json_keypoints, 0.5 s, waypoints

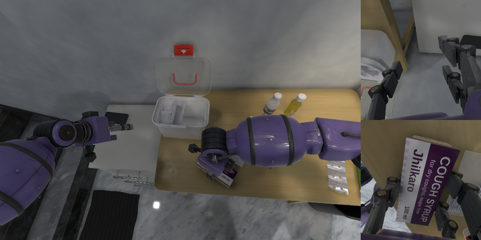R 492 137 32, -5 -9 -99, 85 -53 0, 59. L 594 505 153, 46 -18 -87, -10 96 -25, 71. Camera 337 186 723, 46 14 -88, 8 -99 -11
{"right": {"points": [498.0, 148.0, 151.7, 458.4, 158.2, 32.2, 525.2, 116.6, 32.4]}, "left": {"points": [538.1, 526.5, 256.8, 589.2, 549.0, 141.3, 598.5, 461.6, 164.0]}}

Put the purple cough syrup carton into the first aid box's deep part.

{"right": {"points": [495.6, 144.6, 151.9, 448.9, 161.6, 32.2, 532.0, 109.9, 32.4]}, "left": {"points": [537.9, 526.3, 257.4, 588.9, 548.8, 141.9, 598.3, 461.4, 164.6]}}
